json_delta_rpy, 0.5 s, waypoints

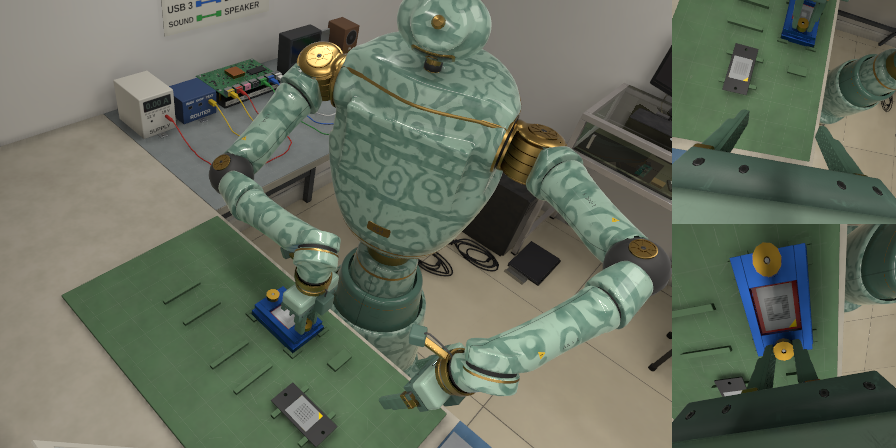R 450 -12 61, 0 0 -100, -98 19 0, 25. L 514 221 142, -12 -48 -87, -97 24 1, 93. Base. Camera 1040 259 935, -68 -28 -68, -49 86 13

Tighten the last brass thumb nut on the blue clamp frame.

{"right": {"position": {"x": 0.6, "y": -1.3, "z": -0.6}, "rotation": {"roll": 0.0, "pitch": 0.0, "yaw": -64.5}, "grip": 0.00}, "left": {"position": {"x": -0.1, "y": -0.4, "z": 0.2}}, "base": {"forward": -0.1, "left": -0.1, "turn_left": 0.0}}
